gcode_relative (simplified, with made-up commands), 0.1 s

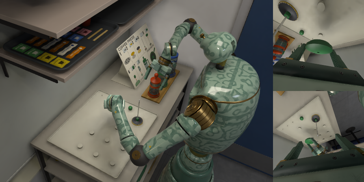R 361 -14 282, 17 46 -87, -95 33 -1, 110. L 523 145 151, 35 -55 -75, 85 52 1, 83. Base. Camera 4 1010 1165, 30 -68 -66, -89 -46 6

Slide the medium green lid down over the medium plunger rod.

T2 G91 G1 X-14.2 Y-8.9 Z17.0 A0.0 B0.0 C0.0 S78.1
